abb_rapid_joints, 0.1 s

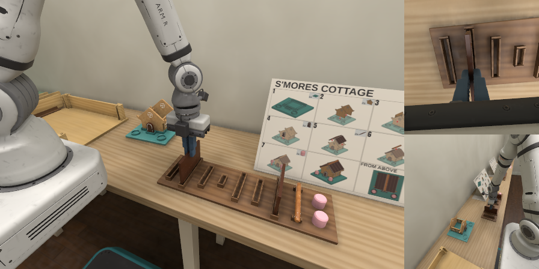R joints 47 27 134 0 19 -47, 316 -273 96, 1 -1 -100, -1 -100 1, 6. Torso joints 544. Camera -109 -502 448, 78 35 -52, 40 -92 -1
MoveAbsJ [46.9,26.6,133.9,0.3,19.0,-46.7], vmax, fine, tool0;
g_MoveTo 6.4;
Set_torso [544.2];

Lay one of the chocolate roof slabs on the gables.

MoveAbsJ [45.4,22.0,132.9,2.9,25.9,-47.5], vmax, fine, tool0;
g_MoveTo 6.5;
